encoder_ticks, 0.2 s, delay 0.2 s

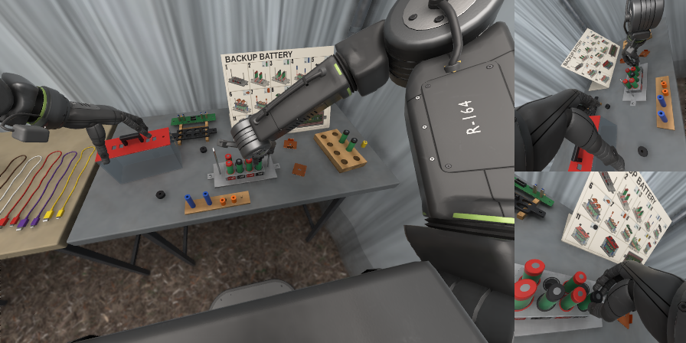R joints 120 16 -134 115 69 -69 132, 499 -90 77, 2 1 -100, 87 -50 2, 19, tips 13 23 104, 20 54 105, 5 55 106, -9 36 47, -18 36 43. L joints 134 68 -122 119 106 -54 2, 461 217 227, 0 -1 -100, -71 70 -1, 81, tips 13 10 103, 18 -89 104, 3 -90 105, -11 -90 102, -24 -88 86. Torso joints 625. Base. Camera 126 -12 507, 59 -12 -80, -19 -98 0
3411,2228,527,3355,2833,1263,3551,19,13,23,104,20,54,105,5,55,106,-9,36,47,-18,36,43,3570,2827,665,3406,3257,1434,2076,81,13,10,103,18,-89,104,3,-90,105,-11,-90,102,-24,-88,86,625,0,0,2048

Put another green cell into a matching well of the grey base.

3484,2253,560,3365,2911,1248,3484,27,13,19,104,20,59,105,5,59,106,-9,34,53,-18,34,46,3571,2850,670,3397,3265,1414,2046,81,13,10,103,18,-89,104,3,-90,105,-11,-90,102,-24,-88,86,625,0,0,2048
